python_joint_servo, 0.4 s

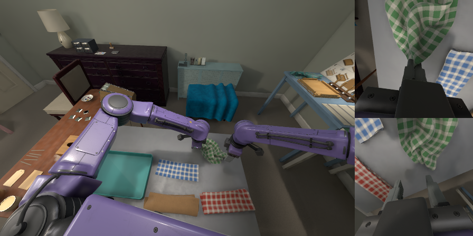R joints 119 39 43 114 -60 -67 0, 448 -179 142, 0 0 -100, 98 -17 0, 52. L joints 96 13 63 93 -77 -74 19, 488 -4 98, 19 1 -98, -98 -8 -19, 5. Torso joints 776. Base. Camera 127 18 730, 64 15 -75, 23 -97 0
right.servo_j([2.081, 0.686, 0.746, 1.987, -1.048, -1.166, -0.003])
right.gripper.move(0.052)
left.servo_j([1.671, 0.218, 1.100, 1.628, -1.340, -1.297, 0.337])
left.gripper.move(0.005)
torso.move(0.776)
base.move(0.000, 0.000, 0.000)

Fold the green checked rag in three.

left.servo_j([1.671, 0.219, 1.100, 1.629, -1.339, -1.297, 0.336])
left.gripper.move(0.003)
